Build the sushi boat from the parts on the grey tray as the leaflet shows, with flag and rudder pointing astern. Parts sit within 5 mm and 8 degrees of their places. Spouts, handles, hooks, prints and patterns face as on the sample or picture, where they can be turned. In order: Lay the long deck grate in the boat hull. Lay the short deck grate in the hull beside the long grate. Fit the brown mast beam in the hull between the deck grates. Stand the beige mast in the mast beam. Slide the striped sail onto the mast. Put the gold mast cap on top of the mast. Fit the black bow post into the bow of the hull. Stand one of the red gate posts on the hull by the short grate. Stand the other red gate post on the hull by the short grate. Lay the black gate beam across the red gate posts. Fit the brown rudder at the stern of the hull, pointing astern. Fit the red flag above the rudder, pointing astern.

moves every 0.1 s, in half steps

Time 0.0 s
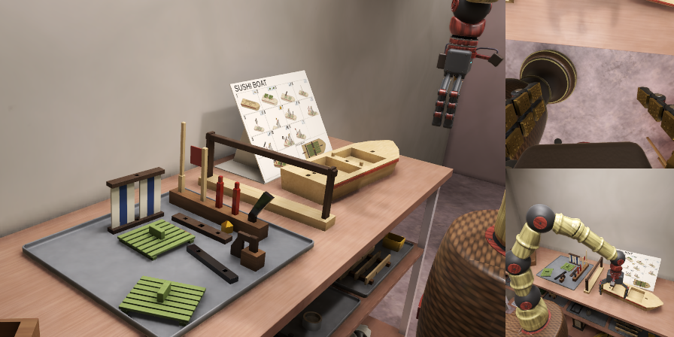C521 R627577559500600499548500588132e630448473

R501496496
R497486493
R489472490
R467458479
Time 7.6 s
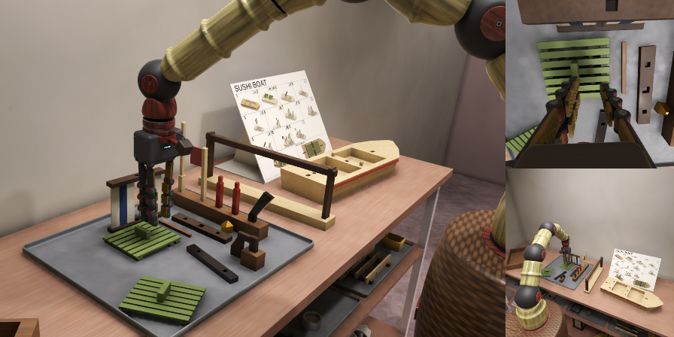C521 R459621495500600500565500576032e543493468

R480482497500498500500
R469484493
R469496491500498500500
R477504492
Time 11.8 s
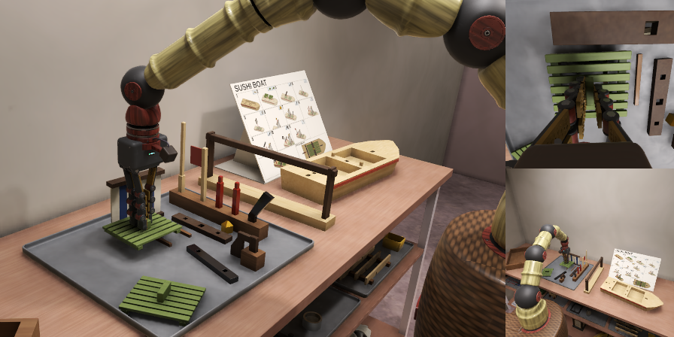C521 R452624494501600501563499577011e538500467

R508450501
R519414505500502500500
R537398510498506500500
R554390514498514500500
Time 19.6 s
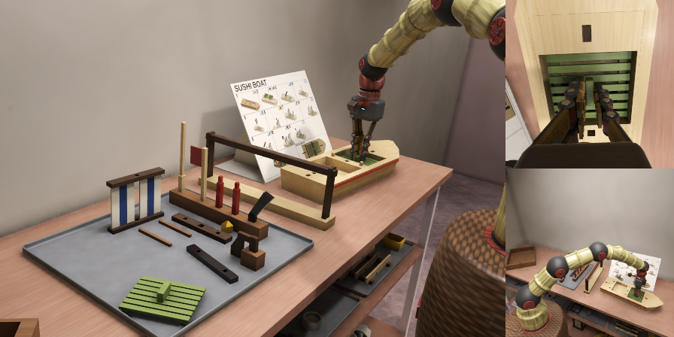C521 R594625626501600500574499432011e611503535

hold
hold
hold
hold
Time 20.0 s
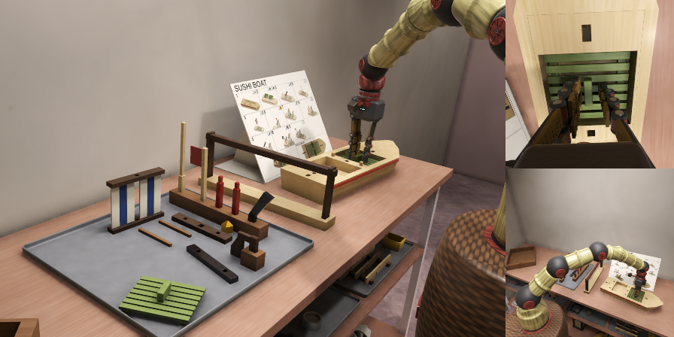C521 R594625625501600499574499432026e612503535

hold
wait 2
R500476498
R499452496
R495416491
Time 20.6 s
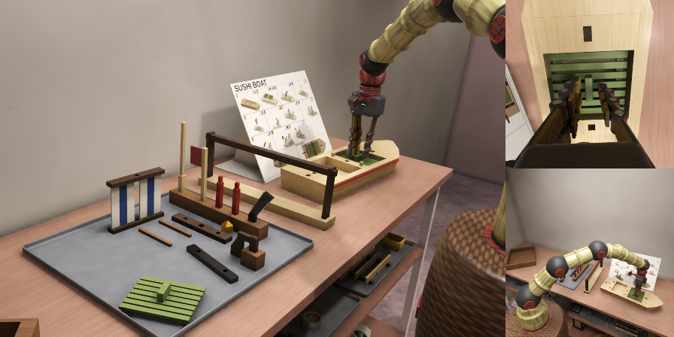C521 R594620625500600500574499432026e612501534

R491396480
R479388466500498500500
R468398447500496500500
R454416426500494500500
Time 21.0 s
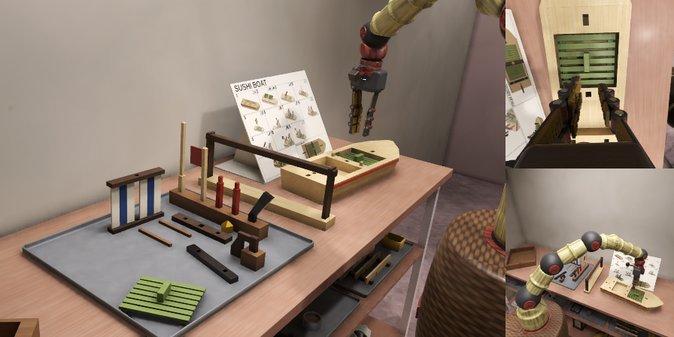C521 R590602620500600500574500433026e611487526

R446432415500492500500
R439450406498492500500
R436460403498492500500
R434472399498492500500
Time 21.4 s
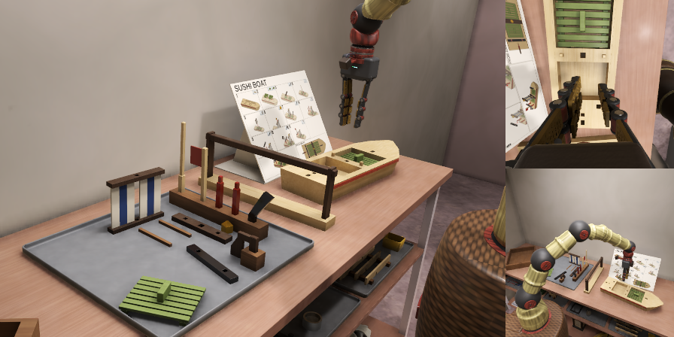C521 R578591602501600501578500437026e607474512

R435480397498492500500
R435486397498492500500
R435492397498490500503
R432496399498490502500
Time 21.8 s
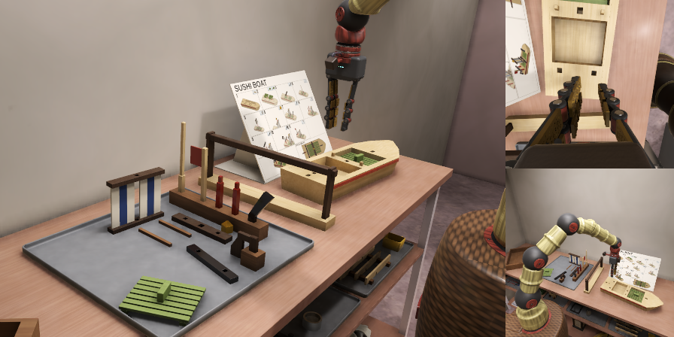C521 R563588580501600501582499443026e603466499

R433500397498492502500
R435502397498492502500
R435504397500492500500
R435506397500492500500
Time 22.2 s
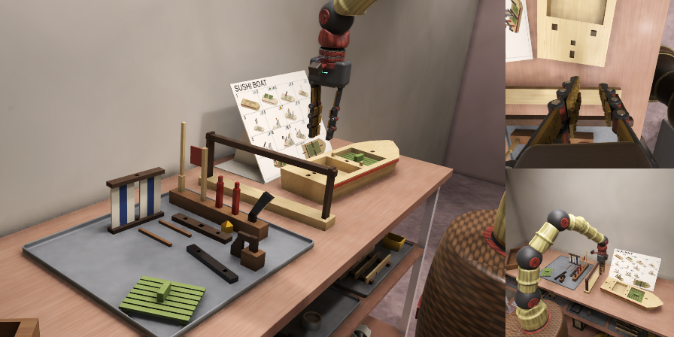C521 R550590559501600501585499448029e599461488

R433506397498492502500
R433506397498490502500
R435506397498490502500
R435506397498492502500
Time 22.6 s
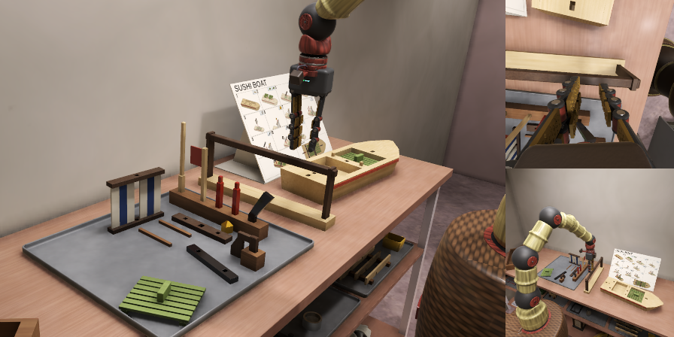C521 R537591539501600500588499453029e594459479

R434506399500492502500
R434506399500492502500
R434508399498492502500
R432506399498492502500
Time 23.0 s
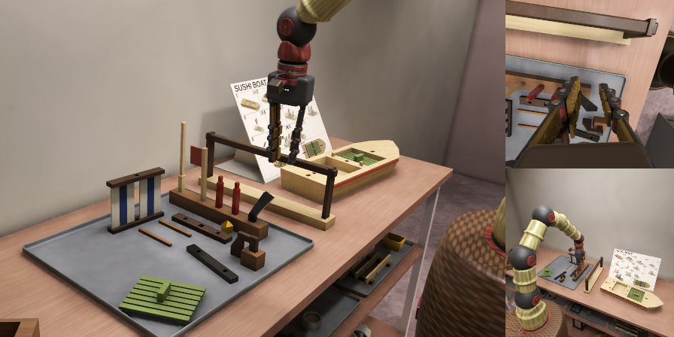C521 R523593519501600501591499458029e590458471

R434508399498490500503
R434506399498490502500
R434506399498492502500
R434508399498492502500
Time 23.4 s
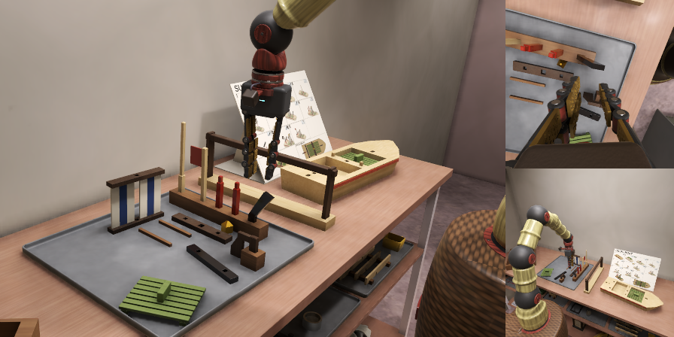C521 R510595499501600501593499464029e583459463

R434510399498492502500
R434512401498492502500
R434512403500492502500
R436514403500490502500
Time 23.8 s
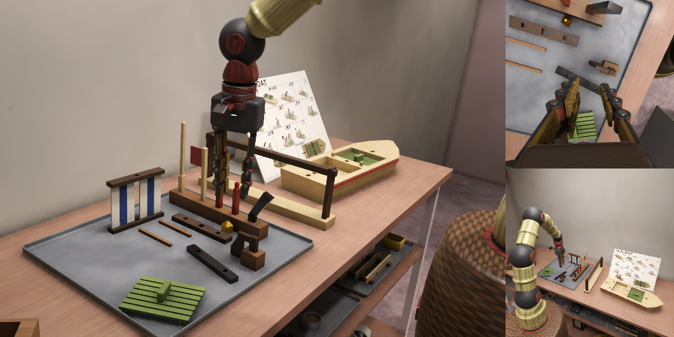C521 R496598478501600501595499469032e575462456

R436516401498490502500
R436522401498492502500
R436526403498492502500
R437534406498492502500
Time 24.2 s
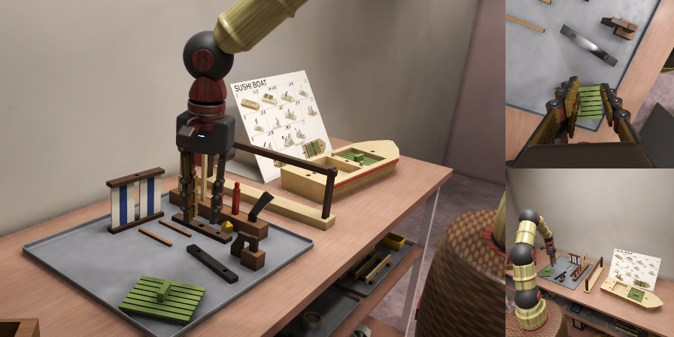C521 R483603459501600501597499475032e566467448

R439540410498492502500
R447550421
R456554433
R470552455
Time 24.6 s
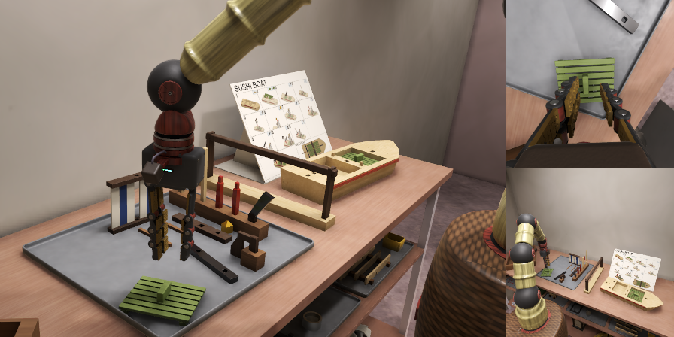C521 R473614443502600501598499478032e555476441

R482544475
R493532491
R499522496
hold
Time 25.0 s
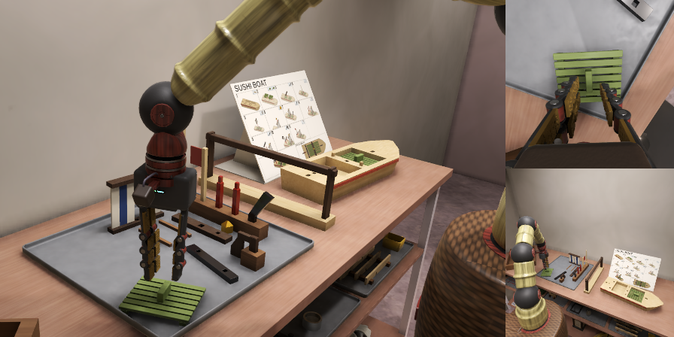C521 R471620440501600500598499478032e550481440

R502500500500498502500
hold
hold
hold
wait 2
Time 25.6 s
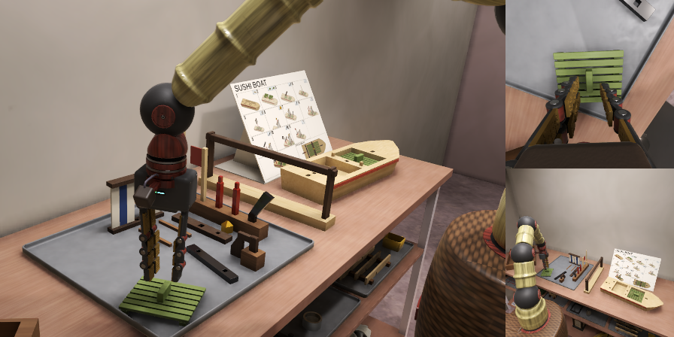C521 R471621441500600500598500479032e550481440

R503498505
hold
hold
hold
R504512503
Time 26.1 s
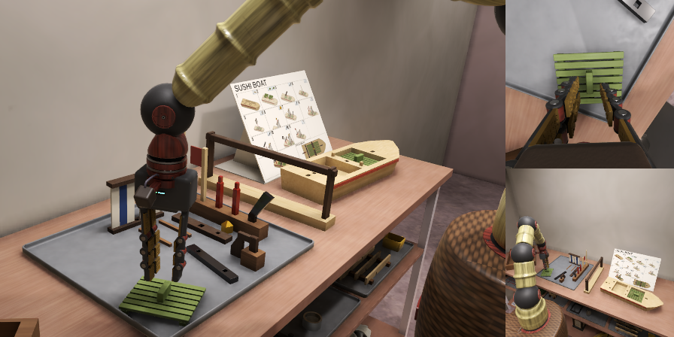C521 R471621441500600500598500479032e550481440

R504530503500502500500
R504540503
R500534500
R502524500
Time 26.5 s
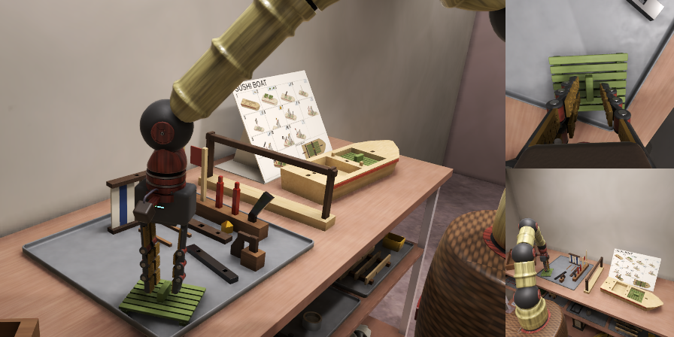C521 R471628441501600500598499478032e547485440

R504518501
hold
hold
hold
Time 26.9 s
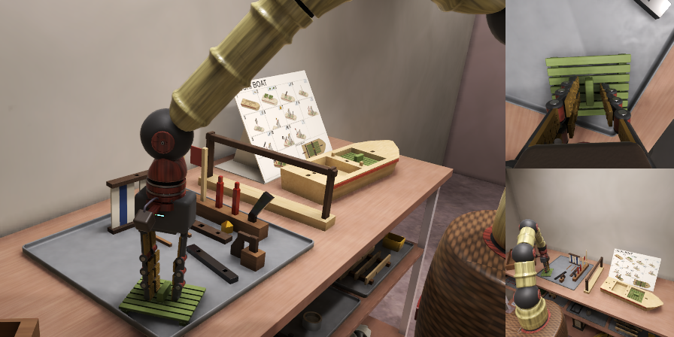C521 R471631441501600500598499478032e546487440

R504496501500500500468
hold
hold
hold
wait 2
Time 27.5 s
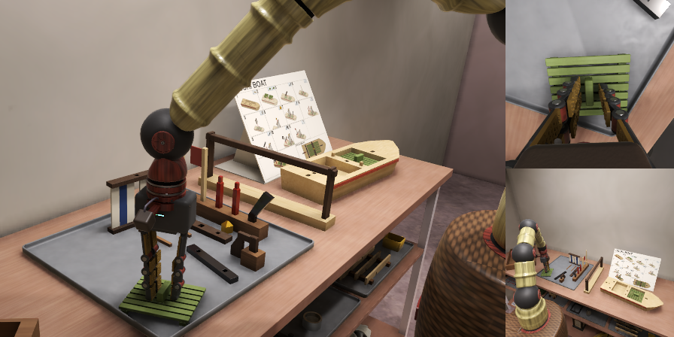C521 R471631441501600500598499478024e546487440

hold
hold
hold
hold
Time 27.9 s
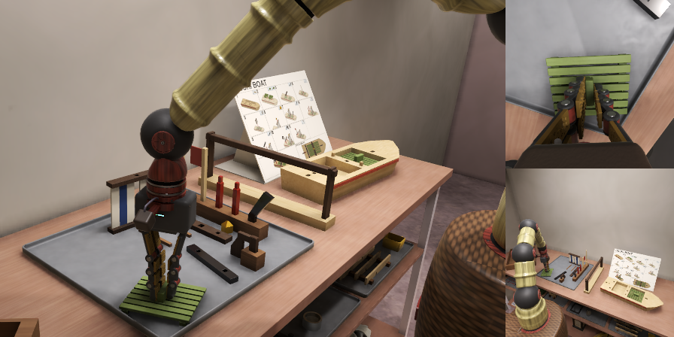C521 R471631441501600500598499478011e546487440

hold
hold
hold
hold
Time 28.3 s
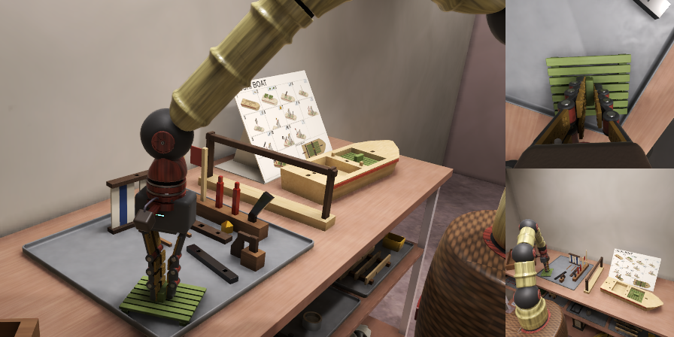C521 R471631441501600500598499478011e546487440

R502486500
R502476500
R502468500
R504470501
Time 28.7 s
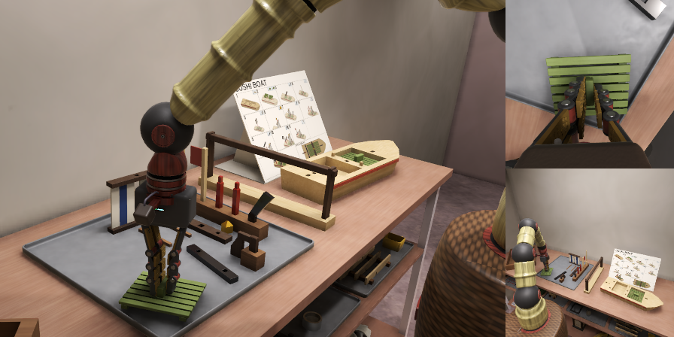C521 R472628441501600500598499478011e548485440

R502474502
R500480502
hold
R502494500
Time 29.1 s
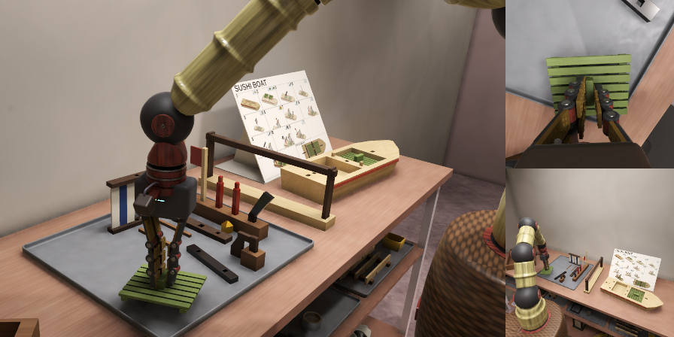C521 R471624441501600500598499478011e549483440

hold
hold
R505476505
R510456512
R523432534
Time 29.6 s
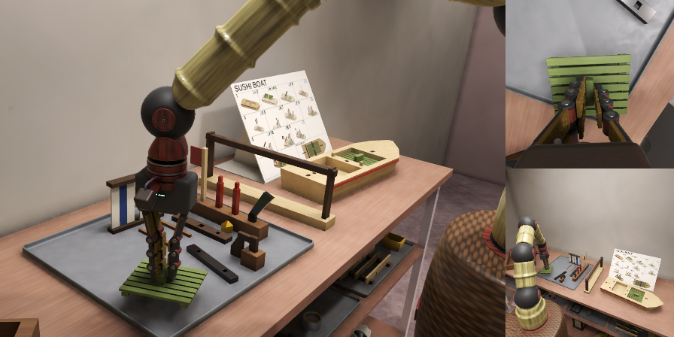C521 R472621442500600500598500478011e551481441

R538426554500502500500
R549426574500504500500
R556436585500508498500
R559448592500510498500
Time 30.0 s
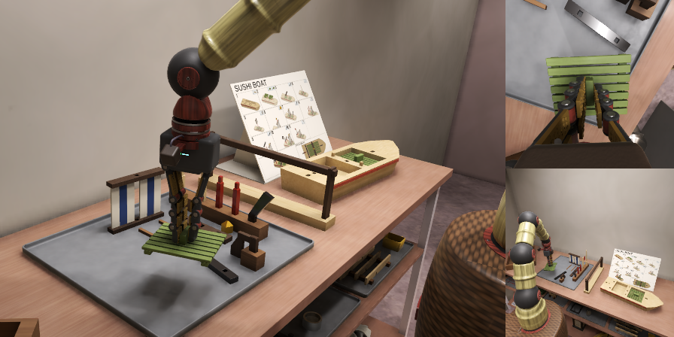C521 R480607455500600500597500475011e561470447

R560456596500510498500
R562460596500510498500
R564464599500510498500
R566468599502510500500
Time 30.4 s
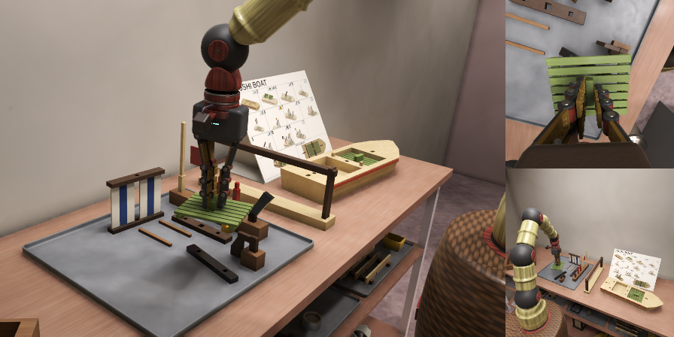C521 R492599474500600499595500468011e571464454

R566470601502510500500
R566472601502510498500
R564474601500510498500
R564478601500510498500
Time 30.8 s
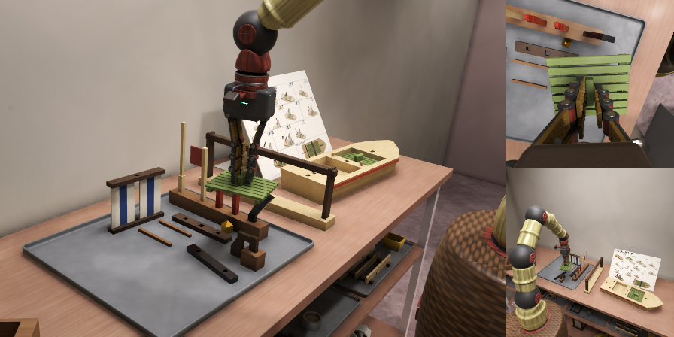C521 R504594494500600499592500462011e580460461

R563476603502510500500
R565476603502510498500
R568478601502508498500
R566480601502510498500
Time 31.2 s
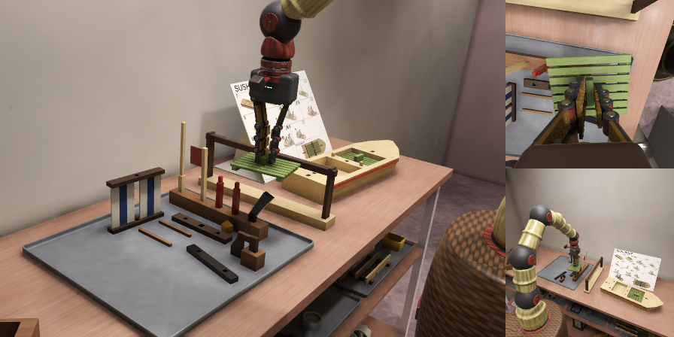C521 R517590514500600499590500456011e587458468

R566480601502510500500
R566478601500510500500
R566478601500510498500
R563480603502510498500
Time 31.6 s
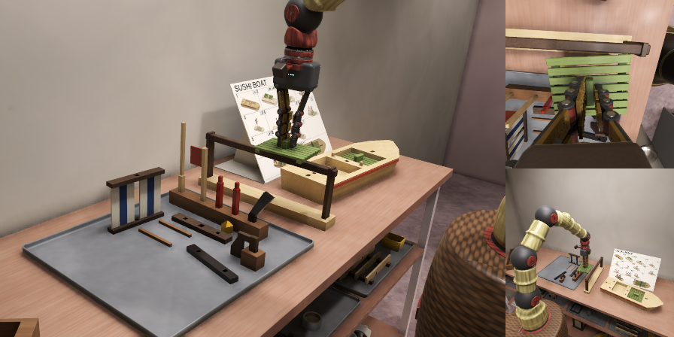C521 R529586534499600499586500450011e593458475

R564482601502510498500
R564484601502510500500
R566486601502510500500
R566490601502510498500
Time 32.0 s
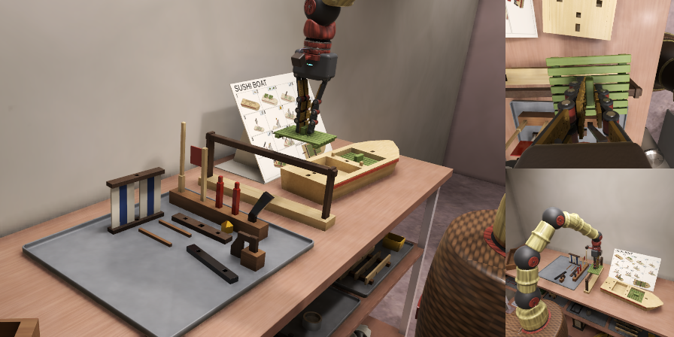C521 R542584555499600499583500444011e597459484

R564494601502510498500
R564500599502510498500
R564506597502510500500
R562514596502510500500
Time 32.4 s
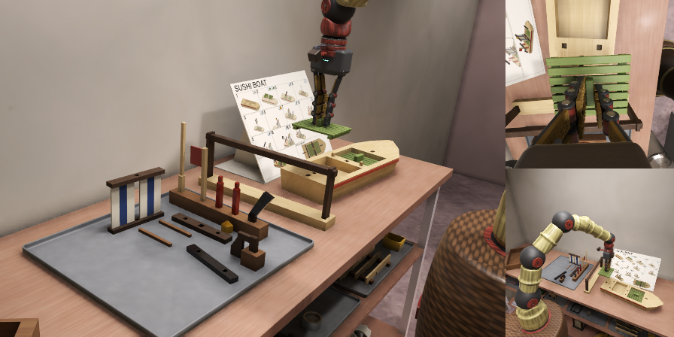C521 R554584575499600499579500438011e600464495

R561526594502510498500
R558542588502508498500
R551558578502508500500
R541574561502506500500
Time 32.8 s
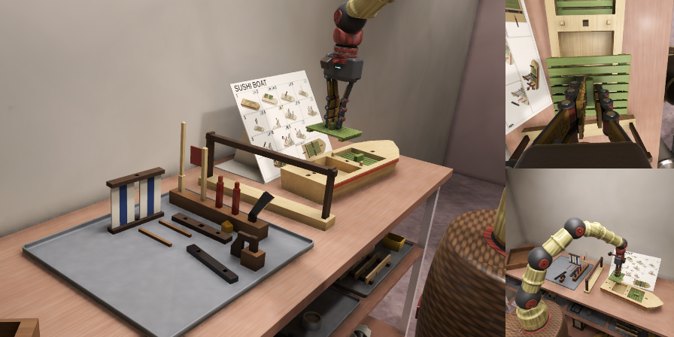C521 R566592594499600499575500433011e602473508

R530582543
R515576522
R507562509
R500544498
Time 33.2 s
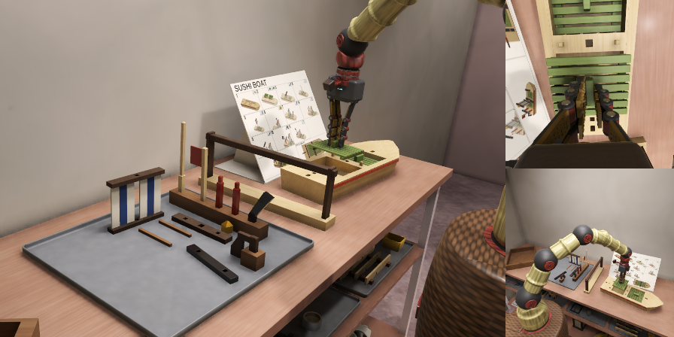C521 R570608600499600499574500432011e602482517

R501532496
R501520496
R500514498
hold
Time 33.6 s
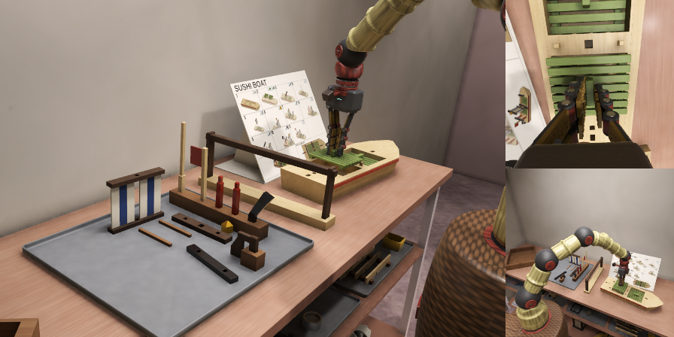C521 R570613600499600500574500432011e601485519

hold
R501496496
hold
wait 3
R499496494
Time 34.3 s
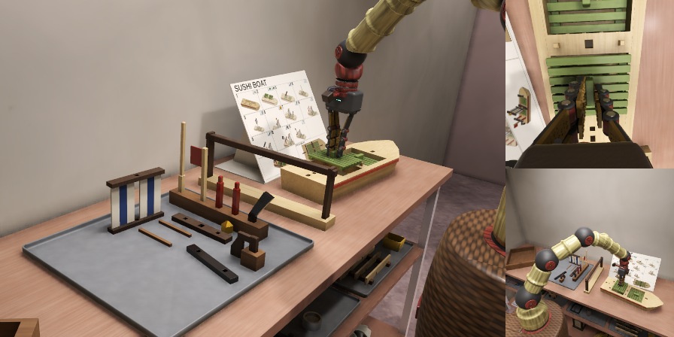C521 R570614600499600500574500432011e601485519

hold
hold
hold
R502500498
R503506496
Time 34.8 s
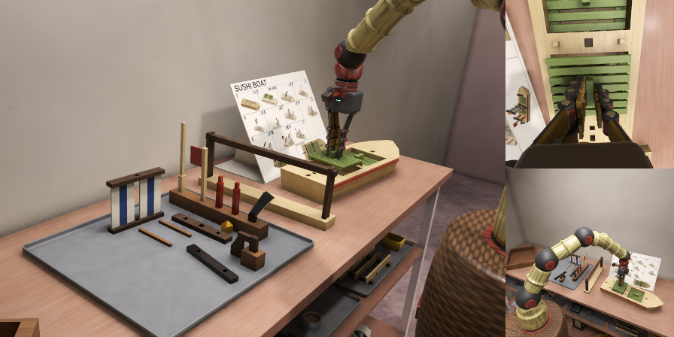C521 R570614600499600500574500432011e601485519

R503510496
R501508496
R500504498
R501502496
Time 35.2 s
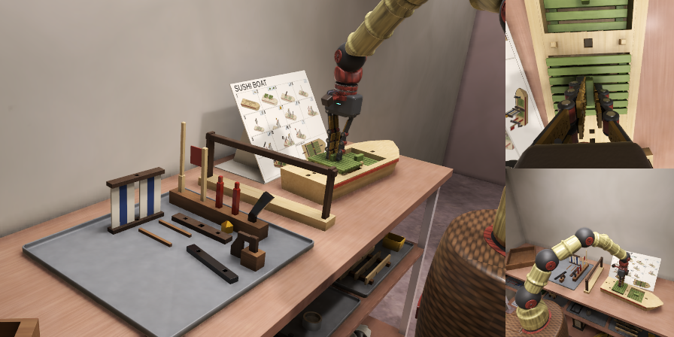C521 R570617600499600500574500432011e601486519

R503504496
R503506496
hold
hold
